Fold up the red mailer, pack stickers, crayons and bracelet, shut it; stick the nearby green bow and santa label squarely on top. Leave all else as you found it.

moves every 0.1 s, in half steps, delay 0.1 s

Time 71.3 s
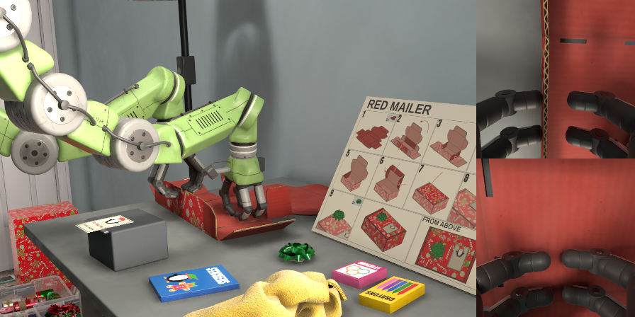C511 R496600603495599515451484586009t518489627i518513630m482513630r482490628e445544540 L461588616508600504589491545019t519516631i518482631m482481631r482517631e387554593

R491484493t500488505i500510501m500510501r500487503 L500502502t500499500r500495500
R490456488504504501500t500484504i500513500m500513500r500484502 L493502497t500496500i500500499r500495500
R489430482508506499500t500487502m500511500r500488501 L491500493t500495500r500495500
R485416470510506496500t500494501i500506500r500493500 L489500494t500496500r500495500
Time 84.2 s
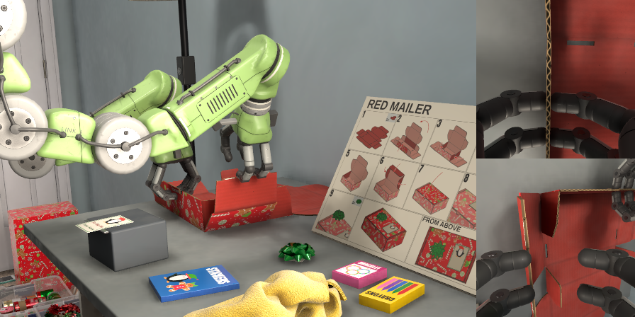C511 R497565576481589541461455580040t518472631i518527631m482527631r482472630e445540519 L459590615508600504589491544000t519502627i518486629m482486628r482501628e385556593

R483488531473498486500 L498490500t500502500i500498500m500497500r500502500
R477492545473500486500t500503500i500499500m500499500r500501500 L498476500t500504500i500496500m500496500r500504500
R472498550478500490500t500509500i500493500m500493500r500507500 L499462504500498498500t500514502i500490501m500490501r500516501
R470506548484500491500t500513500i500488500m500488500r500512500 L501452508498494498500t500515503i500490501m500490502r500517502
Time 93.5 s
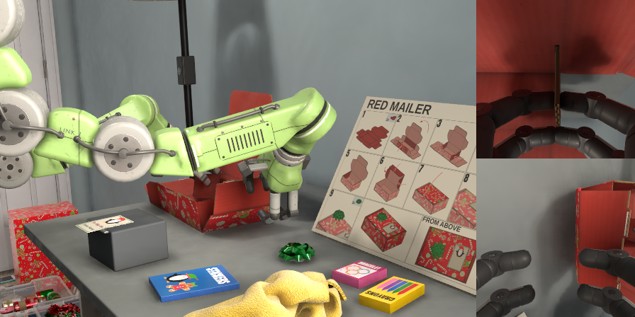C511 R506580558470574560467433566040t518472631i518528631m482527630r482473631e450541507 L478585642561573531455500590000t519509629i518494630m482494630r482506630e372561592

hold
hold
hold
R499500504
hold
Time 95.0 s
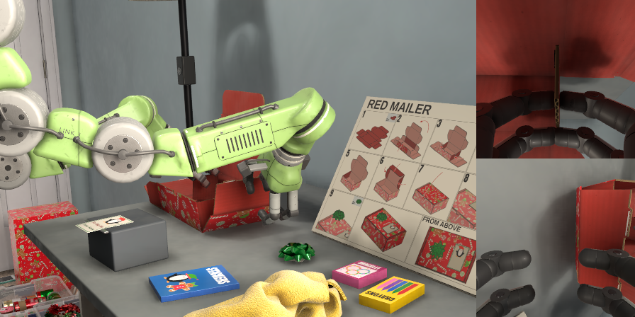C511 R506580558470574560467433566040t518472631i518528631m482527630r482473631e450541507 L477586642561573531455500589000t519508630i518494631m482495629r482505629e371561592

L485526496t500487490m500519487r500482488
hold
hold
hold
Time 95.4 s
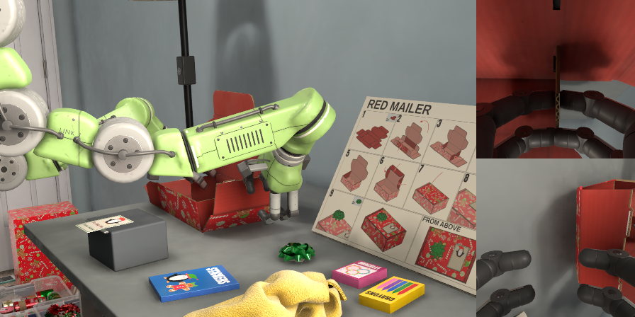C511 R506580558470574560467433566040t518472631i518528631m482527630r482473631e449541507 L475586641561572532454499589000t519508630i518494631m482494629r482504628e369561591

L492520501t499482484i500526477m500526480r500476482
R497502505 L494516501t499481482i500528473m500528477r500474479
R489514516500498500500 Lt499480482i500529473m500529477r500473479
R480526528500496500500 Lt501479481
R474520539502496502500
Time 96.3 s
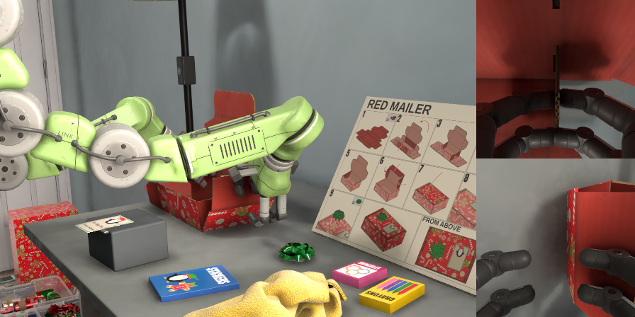C511 R501583568468573561466432564040t518472631i518528631m482527630r482473631e446544510 L475586641561573532454499589000t520508630i518494632m482494629r482504629e369561591

R472490548505500503500
R474490547
R476490547504500501500
R477494545
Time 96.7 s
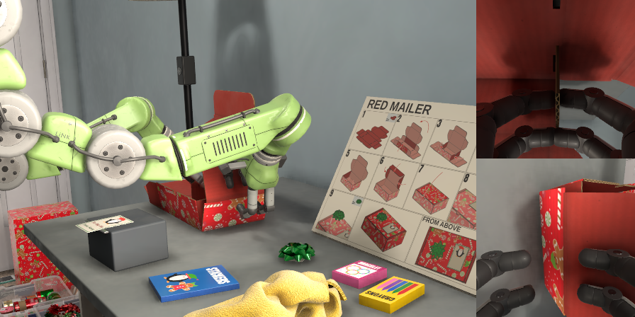C511 R495581578467571563467429563040t518472631i518528631m482527630r482473631e444545513 L475586641561573532454500589000t521508630i518494632m482494629r482504629e369561591

R477498541
R478502536498500498500
R482506534495500497500
R486508527486500492500
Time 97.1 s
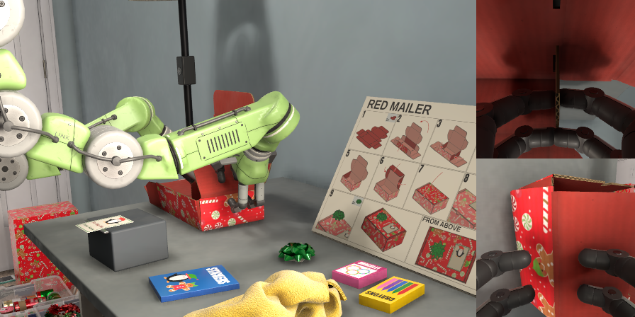C511 R491580586467570563467429562040t518472631i518527630m482527630r482473631e442545516 L475586641561573532454500589000t521508630i518494632m482494629r482504629e369561591

R489508518478500488500m500501501
R492508512471500485500i500501501
R493510509467500483500 Lt497479481i501529473
R495510507464500482500m500502501 Li501529473
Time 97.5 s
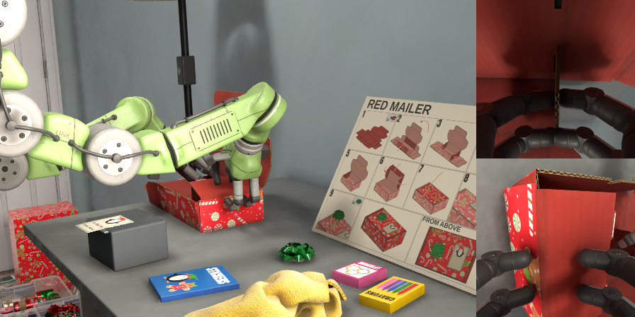C511 R489582590472580553462440571040t518472631i518527630m482527630r482473631e440544520 L475586641561573532454500589000t521508630i518494632m482494629r482504629e369561591

R495512507464500482500i500501501 Li502529473m500530476
R497516505466502482500 Lt502479481i502529473m500530476
R498518502466500482500 Li501529473
R498518502466500482500i500501501m500499500 Li501529473
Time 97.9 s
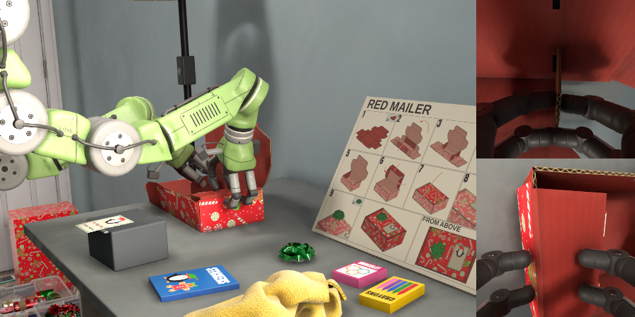C511 R489584590482592534457461581040t518472631i518528630m482528631r482472631e439542526 L475586642561573532453500589000t516509631i518494632m482494629r482504629e369561591

R498520502466500482500 Li501529472
R501520504473500484500 Li501530472
R505520505478500488500 Lt498479481i501530472
R507518505484500491500 Li501530472
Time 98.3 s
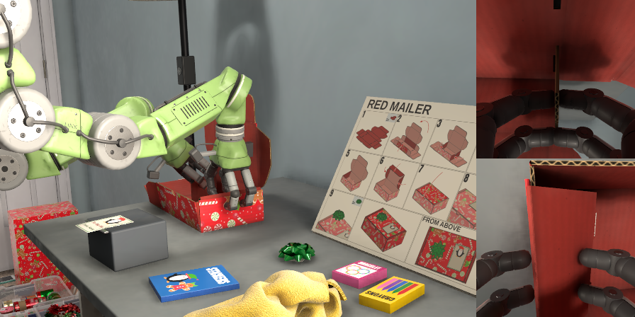C511 R489589590494599512454487588041t518472631i518528631m482528631r482472631e438541532 L475586641561573532454500589000t520508630i518494632m482494629r482504629e369561591

R507516505486500492500t500503500 Li501530472
R506514499t500509500 Lt501479481i501530472
R506508497t500512500 Lt502479481i501529472
R503506495t500501498i500492497m500492497r500507497 Li501529472
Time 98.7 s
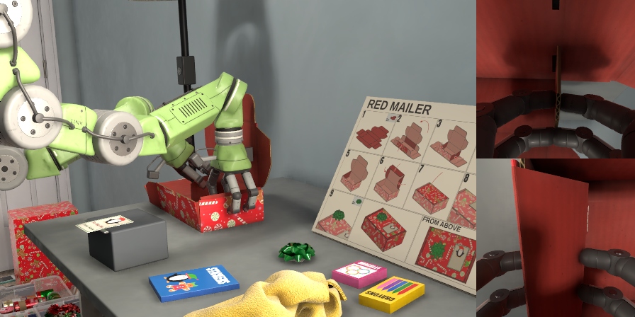C511 R491592590500600500453500588038t518475631i518529631m482528631r482472631e438540536 L475586642561573532453500589000t516508631i518494632m482494629r482504629e369561591

R501508496t500499498i500490496m500490496r500508497
R503508495t500499498i500489496m500489496r500508497
R505508493i500495499m500495499r500503500
R505508491i500496499
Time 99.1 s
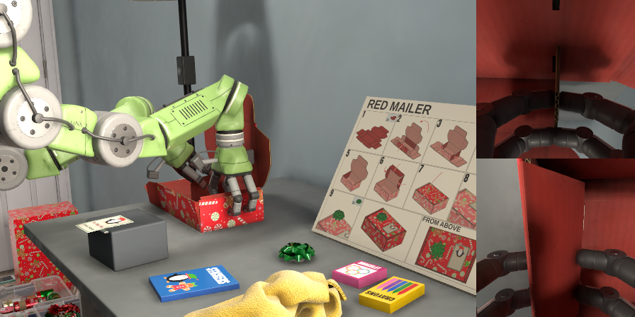C511 R491594590500600500453500588032t518477629i518525629m482524629r482478628e438541535 L475586642561573532453500589000t518507630i518494632m482494629r482504629e369561591

R504510489
R504512489
R506512489t500500501i500497500m500497500
hold
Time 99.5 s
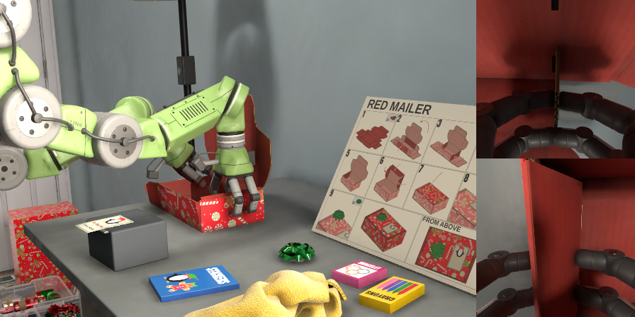C511 R492594589500600501453499588031t518478629i518524629m482524629r482479629e438541535 L475586642561573532454500589000t518507630i518494632m482494629r482504629e369561591

hold
hold
Rr500499500
hold
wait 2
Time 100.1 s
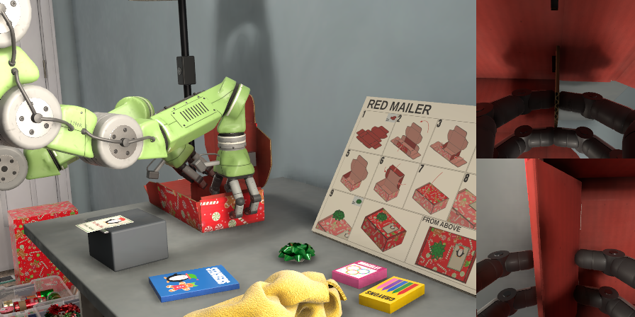C511 R492595589500600501453499588031t518477630i518524629m482524629r482479629e439542534 L475586642561573532454500589000t518507630i518494632m482494629r482504629e369561591

hold
hold
hold
hold
hold
hold
hold
hold
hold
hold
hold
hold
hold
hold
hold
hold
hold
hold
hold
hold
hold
Li500530471
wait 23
R500500500500500500500
hold
hold
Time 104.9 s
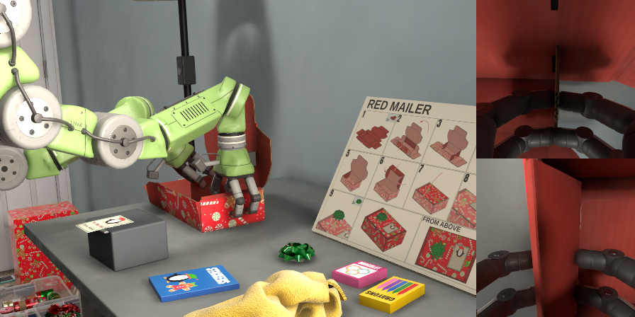C511 R492594589500600501453499588030t518477630i518523629m482523629r482479629e439541535 L475586642561573532454500589000t518507630i518494632m482494629r482504629e369561591

R501502496t500503500i500495499m500495499r500503500
hold
R500500500r500503500
Lm500529476
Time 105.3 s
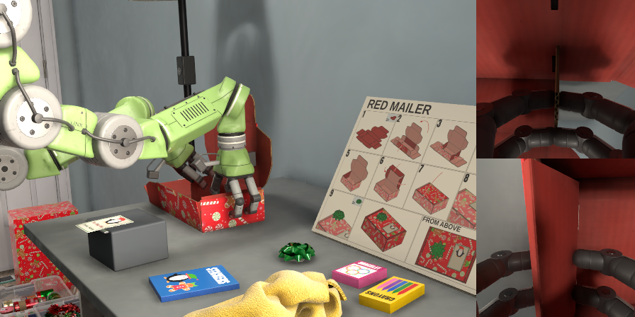C511 R492595589500600501453499588027t518480630i518522630m482522629r482480629e438541535 L475586642561573532454500589000t518507630i518494632m482494629r482504629e369561591

Rt500501499i500495499m500495499r500503499 Lm500528476r500474476
Rt500502499i500495498m500494498r500505498 Li500530470
R500500500i500494498 Lm500527476r500475476
Rt500503498i500493497m500493497r500506497
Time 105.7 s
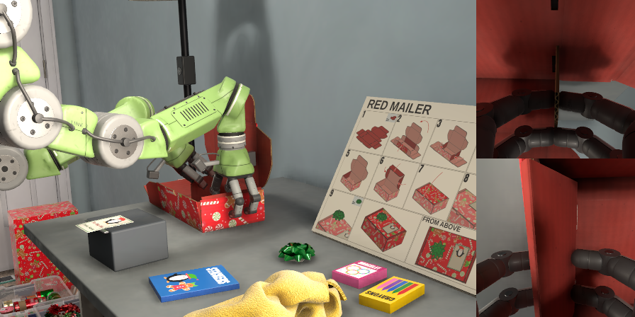C511 R492594589500600501453499588026t518480630i518521630m482521630r482480629e438541535 L475586642561573532453500589000t518507630i518494632m482494629r482504629e369561591

Rt500503498i500493497m500493497r500506497 Lm500526476r500476476
Rt500504498i500493496m500492496r500507497
Ri500492496r500508497 Lr500476477
Rt500504498m500492496 Lm500527476r500475477
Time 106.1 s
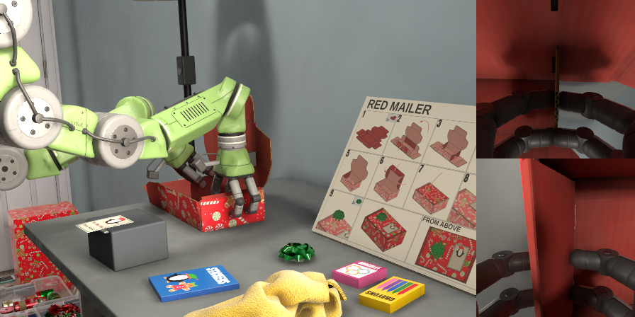C511 R492595589500600501453499588023t518481629i518519629m482519629r482481628e439541535 L475586642560573532453500589000t518507630i518494632m482494629r482504628e369561591

Rt500505498i500492497m500491496r500509497
Ri500491496m500491496r500510496 Lr500474477
Rt500505498i500491496m500490496 Lm500528476
Rt500506497i500490495m500490495r500511495 Lr500473477
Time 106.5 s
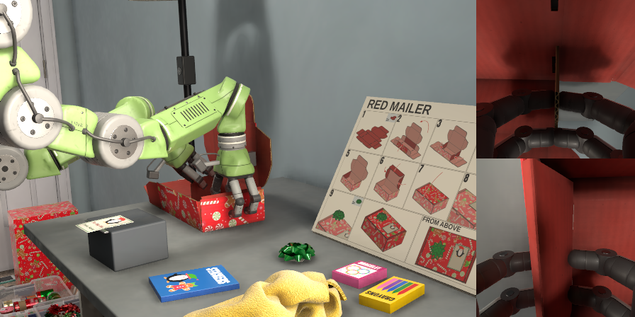C511 R492595589500600501453499588021t518482629i518518629m482518629r482482628e439541535 L475586642560573532453500588000t518507630i518494632m482494629r482504628e369561591

Rm500489494r500512494
Rt500507497i500490495m500489494
Ri500489495m500488494r500513494 Lm500529476
Ri500488494m500488493 Li499530470r500472477
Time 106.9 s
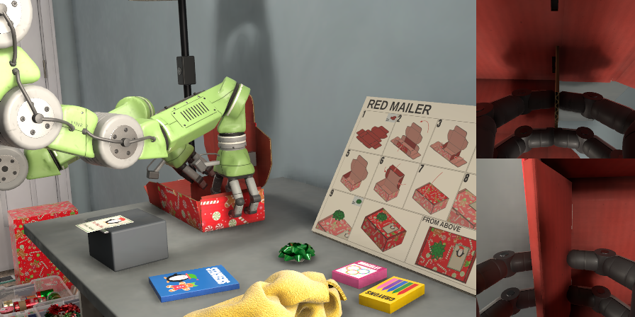C511 R492595589500600501453499588020t518482629i518517629m482517629r482482628e439541535 L475586642560573532453500588000t518507630i518494632m482494629r482504628e369561591

Rt500507496i500488493m500487492r500514493 Lt501481482i499530470
Rt500508496i500487493m500487492r500515492 Li499530470
Ri500487492m500486492r500516492 Li499530470
Rt500509496i500486492 Lt498480483i499530471
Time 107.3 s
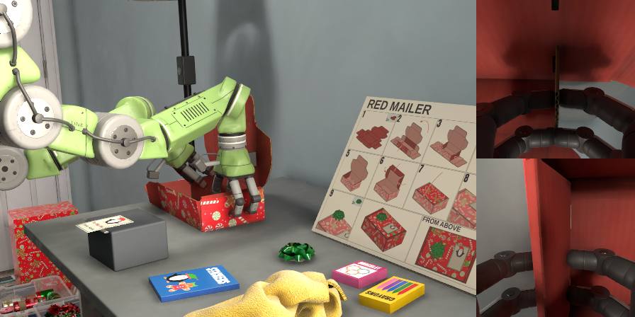C511 R492595589500600501453499588018t518483628i518517629m482517629r482483628e439541535 L475586641561573532453500589000t521508630i518494632m482494629r482504629e369561591

Ri500485491m500485491r500517491
Rt500509495m500484490
Ri500484490r500518490
Rt500510495m500483490 Li499531470m500529476
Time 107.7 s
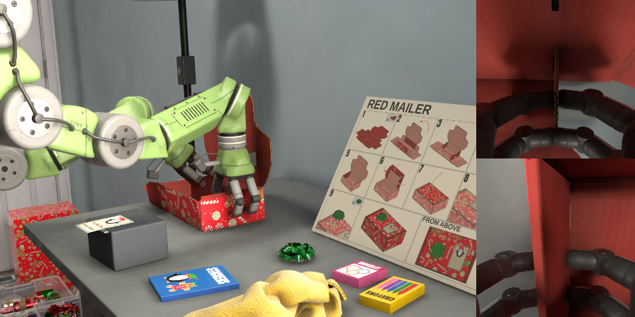C511 R492595589500600501453499588017t518483628i518516629m482516628r482483628e439541535 L475586641560573532453500589000t520507630i518493632m482494629r482504629e369561591

Rt500508496i500486492m500486492r500515492
R498500502504498489500t500503498i500495497m500494497r500506497
R500502500510498476500t500499500i500501500m500501500r500500501
R498500502515496469500t500499500m500502500r500499500
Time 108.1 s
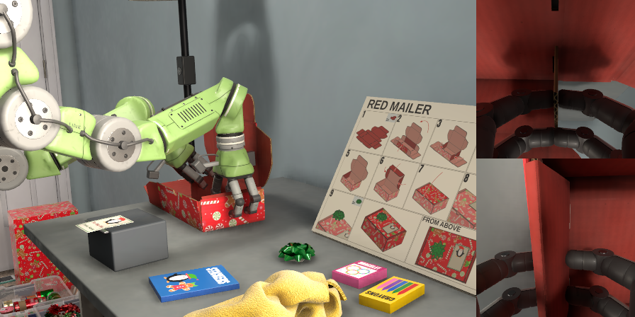C511 R493595589505600503453500588018t518483628i518516628m482516629r482483629e437542534 L475586641560573532453500589000t520507630i518493632m482494629r482504629e369561591

R499496506517494467500t500498500i500502501m500503500r500499499
R497494509517494467500t500498500i500502500m500503500r500499499
R497494509517494467500t500501500i500499500m500501500r500502498 L496518501499500504500
R497488507514492465500
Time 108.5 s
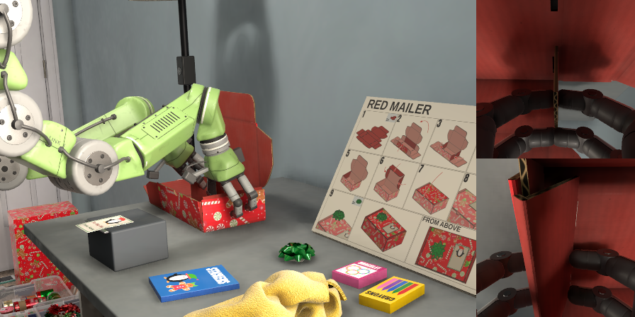C511 R493593590527595515450501586025t518479628i518520629m482519629r482479630e428551527 L475586641560573532454500589000t520507630i518493632m482494629r482504629e369561591

R499482504514490463500m500499500
R496478503514488463500r500505497
R496478501514488463500t500503499i500497500r500506497
R498478500514488463500i500497499r500507496
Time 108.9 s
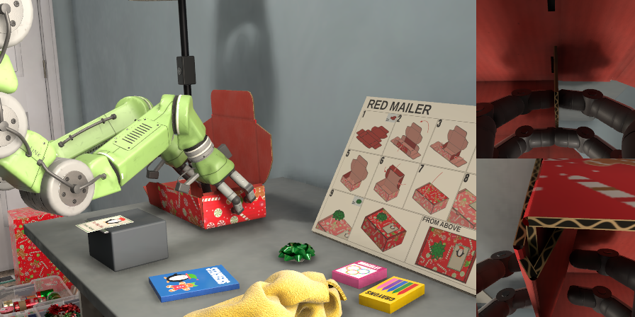C511 R494590591545586525445505583024t518480629i518520629m482518629r482478630e419557518 L475586642560573532453500588000t520507630i518493632m482495629r482505629e369561591

R500478500514488463500i500496499r500507496
R500478500514488463500t500502499i500496498r500508496
R498478498514488463500t500499501i500499500m500500502r500501500
R498482498511490468500t500498502i500501501m500497502r500499501
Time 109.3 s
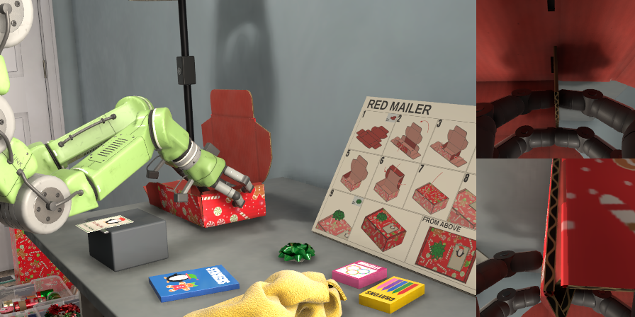C511 R494585591564567538440512579021t518482628i518520630m482518629r482479629e411562509 L475586642560573532453500588000t520507630i518493632m482495629r482505629e369561591

R498488498508490476500r500498502
R500494498504492485500t500499501m500496500 Li500531468
R500500498500496490500m500495500
R500502498501496492500m500495500r500499500
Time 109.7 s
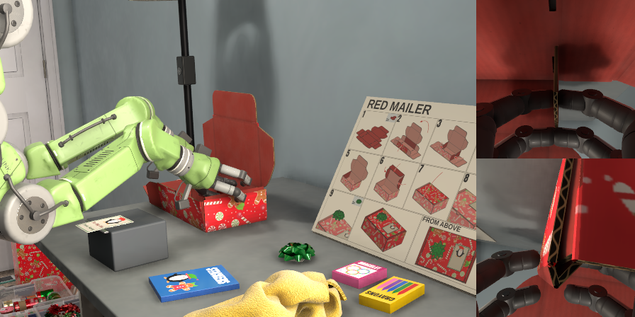C511 R494583591570556545437516576027t518480630i518522631m482515630r482478630e406564502 L475586641560573532454500589000t520507630i518494632m482494629r482504629e369561591

R500502498499496494500m500495500
R502502498499496494500m500495500
R500502498499496494500i500499499m500495500
R500502498499496494500m500495500
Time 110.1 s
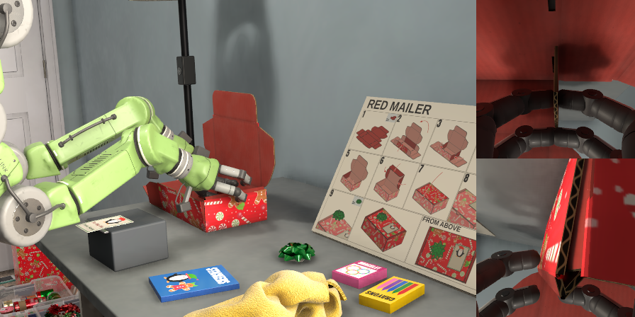C511 R494583591571552547436520574027t518480630i518522631m482509631r482477630e405564501 L475586641560573532454500589000t520507630i518494632m482494629r482504629e369561591

R500502498499496494500t500502499i500496498m500498498r500503499
R500508498t500505498i500491496m500495496r500508497
R500514498t500508497i500486494m500492494r500512495
R500518498t500507497i500486494m500492495r500510496
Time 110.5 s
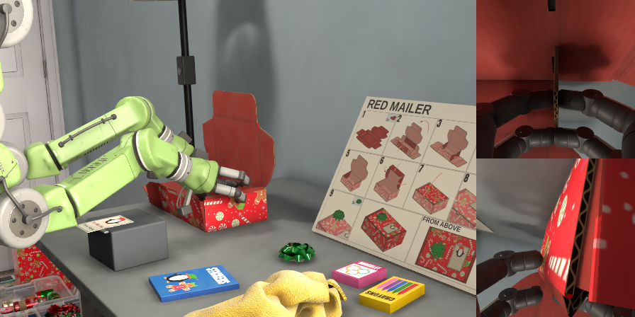C511 R494583591572550549435522573021t518483629i518520630m482503628r482482629e404564500 L475586641560573532454500589000t520507630i518494632m482494629r482504629e369561591

R500518498t500507497i500487494m500493496r500508497
R500522498i500488495m500495498
R498528498t500507498
R498532498t500507497i500491496
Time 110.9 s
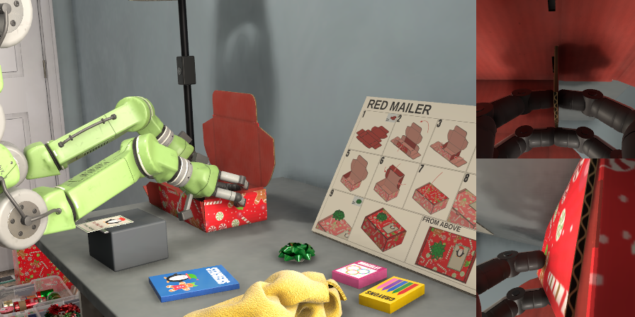C511 R494585590572549549436522573014t518485629i518515629m482499626r482487627e403565499 L475586641560573532454500589000t520507630i518494632m482494629r482504629e370561591

R498538498i500491496
R497546496
R497554496
Lt498481483i501531467
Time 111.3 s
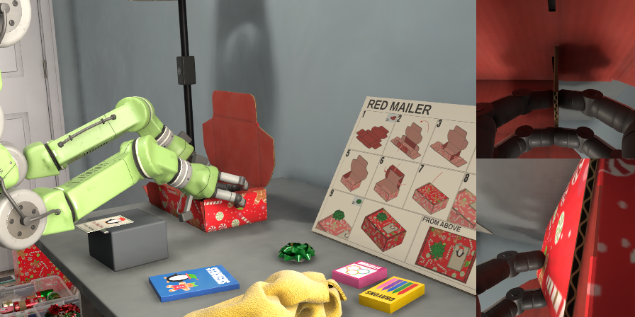C511 R494585591573548549436522573014t518485629i518514628m482499626r482487626e404565499 L475586641561573532454500589000t520507630i518494632m482494629r482504629e370561591

R497554494 Li501531467
R497554494 Li501531468
Lt501480483i501530468
hold
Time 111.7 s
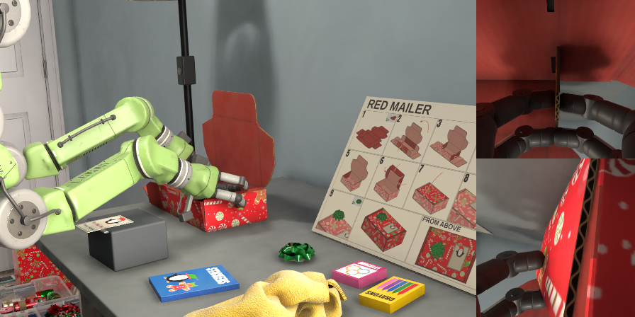C511 R494586591572549549435523573012t518484629i518512628m482499625r482487625e404565500 L475586642561573532454500589000t516508631i518494632m482494629r482504629e370561591

hold
hold
R499556496t500509496i500492496m500494497r500508499
R501558496t500510496i500491495m500493496r500509498
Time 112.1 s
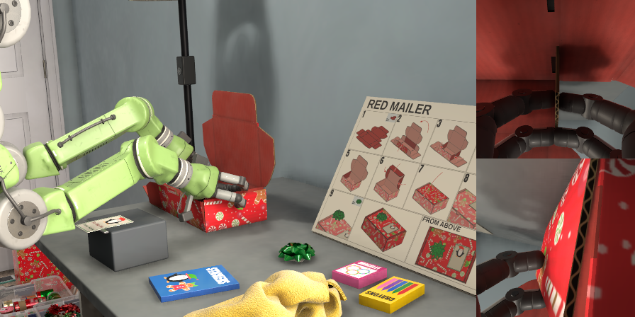C511 R494586591572549549435523573012t518484629i518511628m482499625r482487625e404565500 L475586642561573532454500589000t517507631i518494632m482494629r482504629e370561591

R502560498m500492496
R502562498
R502562498
hold
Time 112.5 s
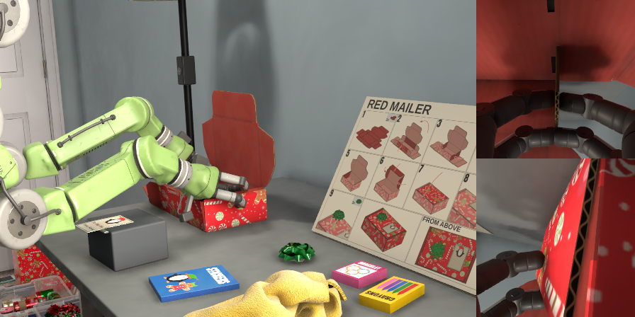C511 R495586591572548549436523573010t518484629i518510627m482499625r482487625e404565500 L475586641561573532454500589000t517507631i518494632m482494629r482504629e370561591

hold
hold
hold
hold
hold
